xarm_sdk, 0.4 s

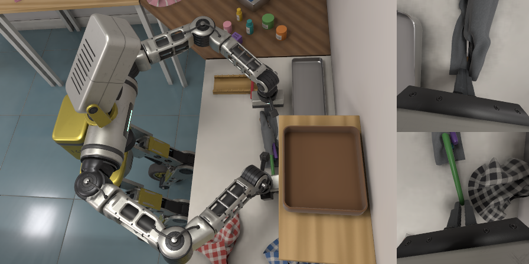R 561 -126 42, 29 14 -95, 95 9 30, 10. L 536 193 14, 1 -1 -100, -100 -5 -1, 0. Base. Camera 549 -502 1222, -20 44 -88, 98 10 -17
right.set_servo_cartesian([561.0, -125.6, 42.1, 162.5, -6.0, 97.5])
right.set_gripper_position(75)
left.set_servo_cartesian([535.7, 193.4, 14.1, -179.7, -0.3, -87.3])
left.set_gripper_position(0)
base.move(0.0, 0.0, 0.0)

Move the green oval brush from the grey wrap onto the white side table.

right.set_servo_cartesian([556.9, -155.6, 41.2, 163.0, -6.8, 95.6])
right.set_gripper_position(56)
left.set_servo_cartesian([535.7, 193.5, 11.1, -179.7, -0.2, -87.4])
left.set_gripper_position(2)
